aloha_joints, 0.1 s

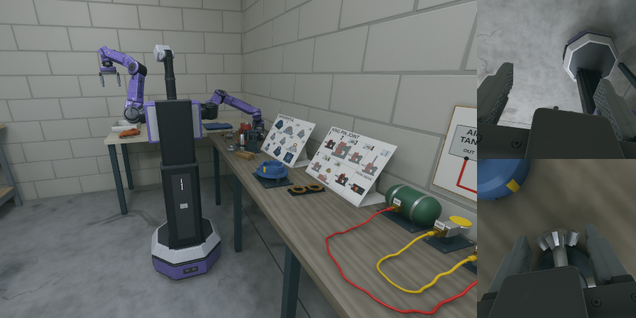R joints 108 19 -68 91 127 -63 -69, 382 -740 69, 44 -34 -83, -60 -80 0, 62. L joints 162 -16 -53 75 74 -133 6, 416 395 484, 0 0 -100, 0 -100 0, 94. Torso joints 700. Base. Camera -1551 57 556, 90 -28 -34, -30 -95 -1
[2.821, -0.282, -0.917, 1.301, 1.293, -2.319, 0.100, 1.00, 1.883, 0.335, -1.189, 1.583, 2.217, -1.107, -1.201, 0.66, 0.700, 0.000, 0.000, 0.000]

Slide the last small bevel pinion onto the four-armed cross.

[2.820, -0.279, -0.915, 1.295, 1.295, -2.323, 0.105, 1.00, 1.922, 0.266, -1.261, 1.587, 2.080, -1.115, -0.988, 0.66, 0.699, 0.000, 0.000, 0.000]
